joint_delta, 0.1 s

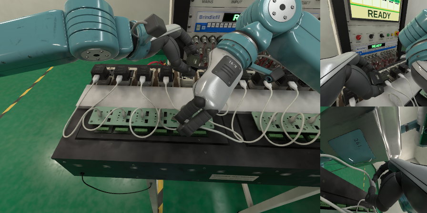R joints 90 32 -58 107 133 -82 -84, 386 -26 86, -6 51 -86, -88 38 29, 4, tips 17 33 106, 20 59 109, 7 45 62. L joints 105 33 -78 117 54 -50 94, 533 -59 116, -2 -70 -72, -96 22 -19, 31, tips 15 -24 124, 20 -69 125, 4 -71 125. Torso joints 160. Camera 214 3 325, 66 3 -75, 4 -100 0

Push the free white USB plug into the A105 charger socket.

R494515511476529522551496t501508496i501489494m500500500 L479496513535400459584485t502473491i500519494m500512496
